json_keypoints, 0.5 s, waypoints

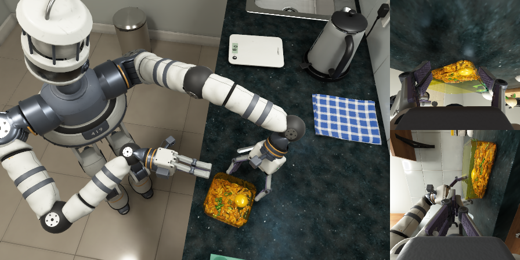R 445 198 984, 76 65 0, 0 0 -100, 0. L 533 284 938, 3 -54 -84, 100 5 0, 100. Camera 693 -20 1766, -42 30 -86, 58 81 0
{"right": {"points": [354.1, 119.2, 983.5, 445.0, 197.5, 994.0, 445.1, 197.6, 974.0]}, "left": {"points": [529.6, 349.1, 1039.1, 593.0, 287.6, 938.1, 473.2, 281.1, 938.1]}}

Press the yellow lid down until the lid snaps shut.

{"right": {"points": [410.2, 126.3, 1018.0, 499.8, 204.4, 998.8, 496.1, 201.2, 979.3]}, "left": {"points": [530.0, 346.3, 1039.1, 593.5, 284.8, 938.1, 473.7, 278.3, 938.1]}}
